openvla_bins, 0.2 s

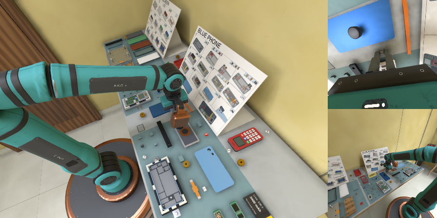R 59 19 787, 15 61 78, 94 -34 8, 16. Camera 646, -15 -61 -77

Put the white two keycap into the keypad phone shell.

128 128 128 128 128 128 34
